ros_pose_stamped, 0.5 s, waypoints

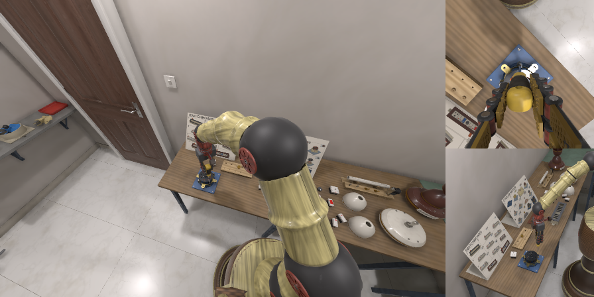R 501 315 239, -1 1 -100, -55 84 1, 31. Base. Camera 54 202 958, 64 4 -77, 7 -100 0
pose: {position: {x: 0.5008, y: 0.3148, z: 0.2387}, orientation: {x: 0.287, y: -0.958, z: -0.006, w: 0.003}}
gripper: {position: 0.0306}
base: {forward: 0.0000, left: 0.0000, turn_left: 0.000}

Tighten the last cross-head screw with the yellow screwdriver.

pose: {position: {x: 0.5027, y: 0.3159, z: 0.2387}, orientation: {x: 0.760, y: -0.650, z: -0.004, w: 0.002}}
gripper: {position: 0.0215}
base: {forward: -0.0002, left: -0.0001, turn_left: 0.000}
